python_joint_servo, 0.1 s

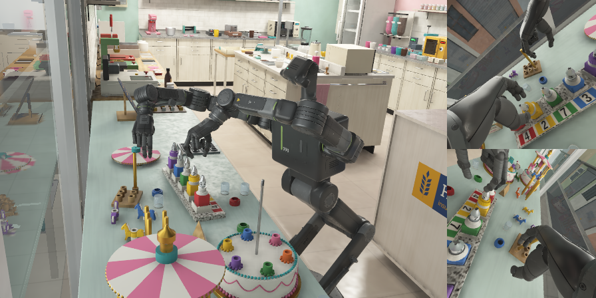R joints 112 36 -92 55 120 -74 -41, 638 -223 152, 0 1 -100, 51 86 0, 53, tips 15 13 125, 24 80 126, 6 81 125, -10 40 66, -21 39 59. L joints 128 13 -100 90 87 -70 64, 524 -52 180, 1 1 -100, -96 28 -1, 33, tips 15 -23 124, 24 -70 125, 6 -72 125, -10 -41 61, -22 -40 55. Torso joints 216. Base. Camera 1279 1146 724, -55 -76 -35, -82 57 5
right.servo_j([1.950, 0.627, -1.610, 0.964, 2.097, -1.284, -0.709])
right.gripper.move(0.053)
right.move_thumb(0.015, 0.013, 0.125)
right.move_index(0.024, 0.080, 0.126)
right.move_middle(0.006, 0.081, 0.125)
right.move_ring(-0.010, 0.040, 0.066)
right.move_little(-0.021, 0.039, 0.059)
left.servo_j([2.231, 0.232, -1.745, 1.573, 1.515, -1.214, 1.117])
left.gripper.move(0.033)
left.move_thumb(0.015, -0.023, 0.124)
left.move_index(0.024, -0.070, 0.125)
left.move_middle(0.006, -0.072, 0.125)
left.move_ring(-0.010, -0.041, 0.061)
left.move_little(-0.022, -0.040, 0.055)
torso.move(0.216)
base.move(0.000, 0.000, 0.000)

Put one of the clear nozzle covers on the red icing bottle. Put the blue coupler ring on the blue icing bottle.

right.servo_j([1.888, 0.472, -1.556, 0.802, 2.170, -1.408, -0.986])
right.gripper.move(0.052)
right.move_thumb(0.014, 0.014, 0.124)
right.move_index(0.024, 0.081, 0.126)
right.move_little(-0.021, 0.040, 0.059)
left.servo_j([2.263, 0.408, -1.766, 1.722, 1.515, -1.238, 1.139])
left.gripper.move(0.040)
left.move_thumb(0.015, -0.020, 0.124)
left.move_index(0.024, -0.073, 0.125)
left.move_middle(0.006, -0.073, 0.125)
left.move_ring(-0.010, -0.039, 0.064)
left.move_little(-0.022, -0.039, 0.058)
torso.move(0.215)
